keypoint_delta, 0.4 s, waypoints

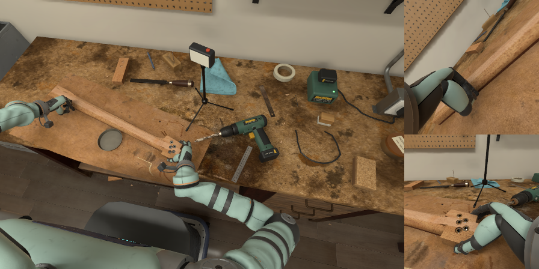R -128 727 299, -59 71 38, 54 0 84, 67, tips 12 -1 105, 19 78 106, 3 79 105. L -598 734 508, 8 98 20, -37 21 -91, 0, tips 18 -37 67, 14 -40 105, 5 -37 63. Base. Camera 750, -3 89 45, 100 4 0

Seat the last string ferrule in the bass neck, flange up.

R500500497509501515494500489t501528499i500481500m500489499 L500500500t500500500i500500500m500500500 B500500500
